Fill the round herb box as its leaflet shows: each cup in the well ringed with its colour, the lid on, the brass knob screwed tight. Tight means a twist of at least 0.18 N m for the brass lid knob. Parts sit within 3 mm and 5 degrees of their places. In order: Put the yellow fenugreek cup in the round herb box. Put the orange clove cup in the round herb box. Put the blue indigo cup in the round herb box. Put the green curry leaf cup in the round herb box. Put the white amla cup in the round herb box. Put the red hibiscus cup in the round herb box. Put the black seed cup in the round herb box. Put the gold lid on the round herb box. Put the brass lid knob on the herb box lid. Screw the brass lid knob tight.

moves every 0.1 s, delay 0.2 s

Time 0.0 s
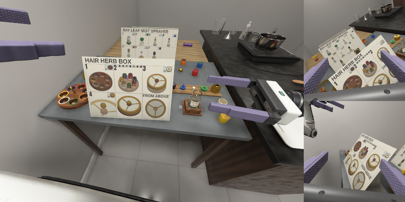C548 R544557314405507532532506594128e601599234 L443519318553529579576525440128e376567267

hold
R500497500 L500497500
R500491500e500491500 L500491500e500491500
R500485500e499484499 L500485500e501486500
R500485500e499483499 L500485500e502486500
R500491500e500490499 L500491500e501491500
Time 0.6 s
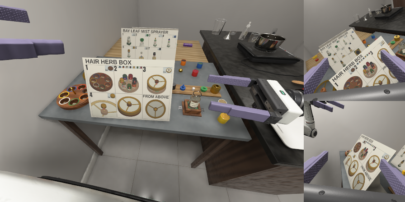C548 R544556314405507532532506594128e601599234 L443518318553529579576525440128e376567267

hold
hold
hold
hold
hold
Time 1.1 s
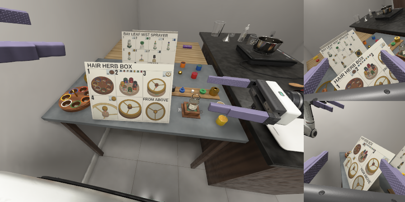C548 R544557314405507532532506594128e601599234 L443519318553529579576525440128e376567267

hold
R500501502501501499500
R499503504501501498500
R499506507502502496500
R499509510503503494500
R499511513504504493500
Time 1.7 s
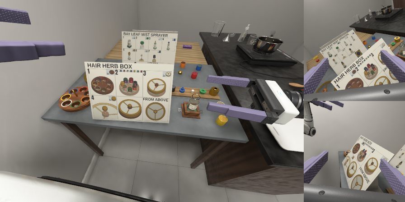C548 R544558316406509534534503594128e602599234 L443519318553529579576525440128e376567267

R499513515506505491500e504497501
R500515518507506489500e506496500
R501516520508506488500e505495502
R502518522509506486500e505495503
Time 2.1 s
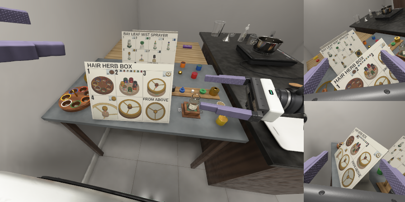C548 R543563321410517540539492592128e602598235 L443519318553529579576525440128e376567267

R504520524511507483500e505495502
R506520525513507481500e506495502
R508519526514506480500e507494503
R510518527515506478500e507493503
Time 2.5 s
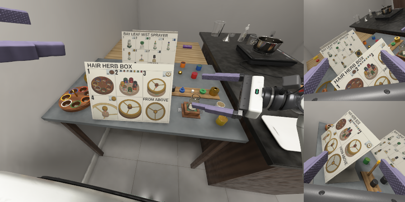C548 R545572332422531554543465583128e605595236 L443519318553529580576525440128e376568267

R512517527517506475500e507493503
R514514526519505473500e507493503
R515510526520503471500e508492503
R515506525521502469500e508491503
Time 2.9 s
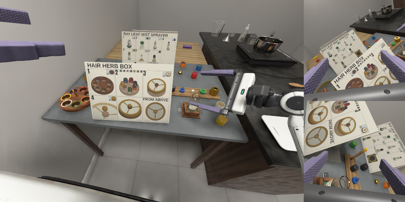C548 R549579343437540567533436569128e608593237 L443519318553529580576525440128e376567267

R515501524523501467500e508491502
R513497521524500466500e508491501
R511491519525498464500e509491502
R507486516525497463500e509490502
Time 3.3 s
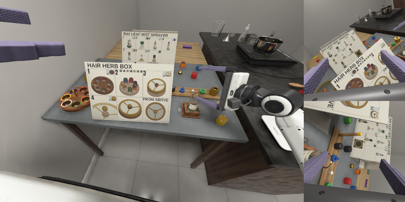C548 R556580355461539584489408538128e612588239 L443519318553529579576525440128e376568267

R502478513526496462500e509489503
R496470508528494463500e510487502
R490462503530493464500e511485502
R482455497531492465500e512482503
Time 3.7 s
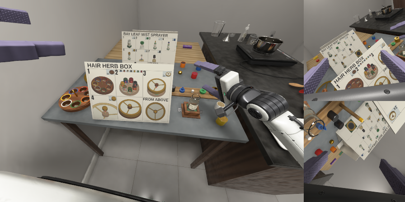C548 R557571361473521594437422499128e616583240 L443519318553529579576525440128e376567267

R474452490531490467500e513480503
R467455482531488468500e513478503
R461463474531486467500e513478501
R458475467529485466500e512478499
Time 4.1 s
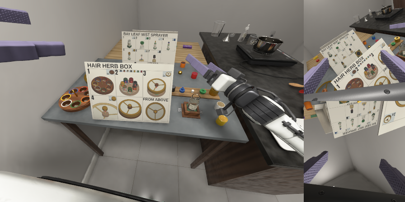C548 R546551356462492592412473461128e622574241 L443519318553529579576525440128e376567267

R457488462527484466500e512478498
R459502459525484465500e511478497
R464516458523484465500e511478495
R471527458522484464500
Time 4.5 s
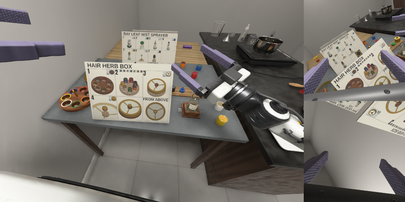C548 R527545340435484574427539444128e627564240 L443519318553529579576525440128e376567267

R478538460519484463500
R487546463517485463500e508481492
R498552467516486464500e507486489
R509557472514488464500e506485489
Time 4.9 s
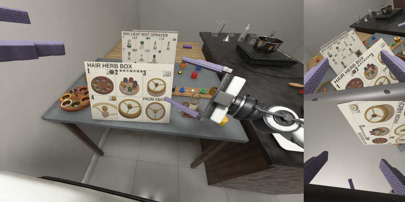C548 R517561323416506554475584451128e631555237 L443519318553529579576525440128e376567267

R517556476513489464500e506485489
R525554480511490465500e506484489
R534551485510492466500e505486488
R540547490509493468500e505486488
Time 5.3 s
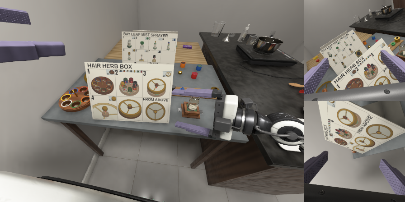C548 R524586312421541545530590470128e634549232 L443519318553529579576525440128e376568267

R544542493508494469500e503488490
R547535496508496470500e503491488
R548529498507497472500e503492488
R548523499506498474500e502493489
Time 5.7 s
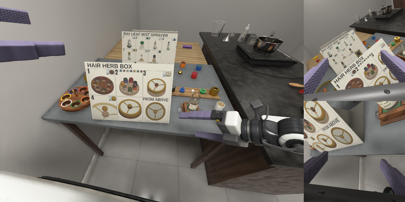C548 R543604308443568547571569486128e636543226 L443519318553529579576525440128e376567267

R547517501506499476500e502493489
R545512501506499477500e501493491
R542508501505500479500
R540505502504501482500
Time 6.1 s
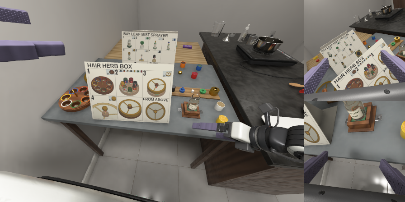C548 R564612308470579553592539494128e636540221 L443519318553529579576525440128e376567267

R536503502504501484500
R532500502504501485500
R527499501503501487500
R523498501503501490500
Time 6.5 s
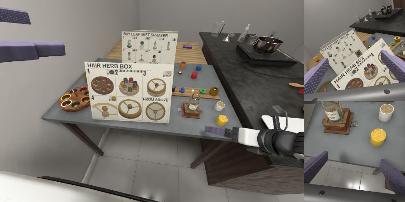C548 R578613309489581558598518494128e636540218 L443519318553529579576525440128e376567267

R518497501503501492500e501496498
R514497501502501493500
R510498501501501495500
R506500499
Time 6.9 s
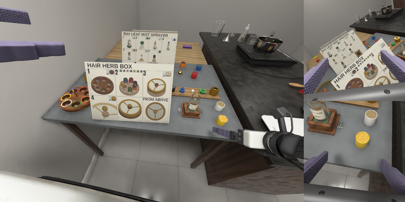C548 R588612310501579562600503494128e637539215 L443519318553529579576525440128e376567267

R502500500500500499500
hold
hold
hold
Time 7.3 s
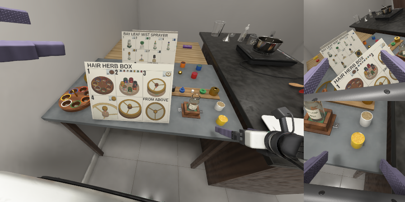C548 R590612310504578562600500493128e637539215 L443519318553529579576525440128e376567267

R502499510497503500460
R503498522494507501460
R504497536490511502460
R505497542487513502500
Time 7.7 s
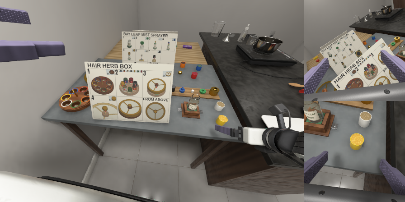C548 R590612313506580559599500490128e637539218 L443519318553529580576525440128e376567268

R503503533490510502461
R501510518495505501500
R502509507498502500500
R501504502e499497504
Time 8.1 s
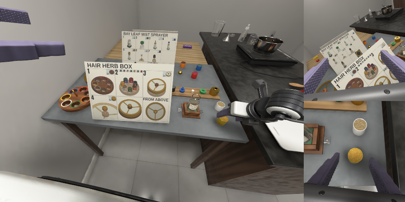C548 R592612327512589545597500475068e633537240 L443519318553529580576525440128e376567267

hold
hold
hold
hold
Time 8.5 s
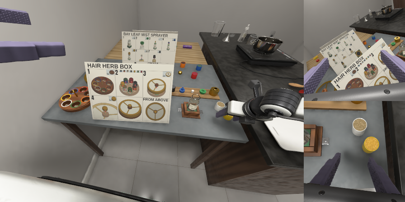C548 R592614329512589544596500474068e632537243 L443519318553529579576525440128e376568267

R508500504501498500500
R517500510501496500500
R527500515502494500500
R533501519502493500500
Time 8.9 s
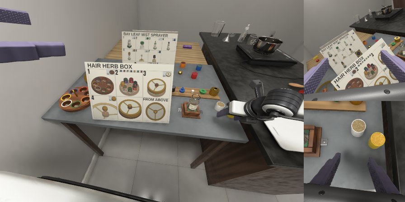C548 R595614330511589545597500476068e632537243 L443519318553529579576525440128e376568267

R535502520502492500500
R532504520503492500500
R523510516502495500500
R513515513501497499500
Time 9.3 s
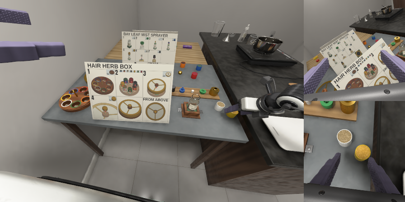C548 R610616339505587549599501488068e633538239 L443519318553529579576525440128e376568267

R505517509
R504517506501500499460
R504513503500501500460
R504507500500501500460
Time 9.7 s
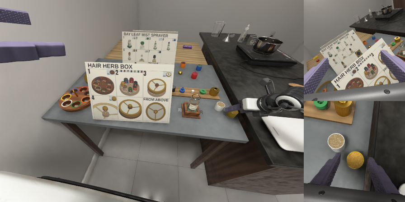C548 R613621343504587550600500491067e633540241 L443519318553529580576525440128e376568267

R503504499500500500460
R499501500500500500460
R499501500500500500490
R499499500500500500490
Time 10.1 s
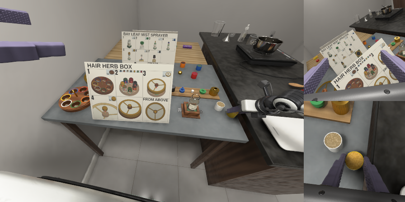C548 R614623344504586550600500490042e632541242 L443519318553529579576525440128e376568267

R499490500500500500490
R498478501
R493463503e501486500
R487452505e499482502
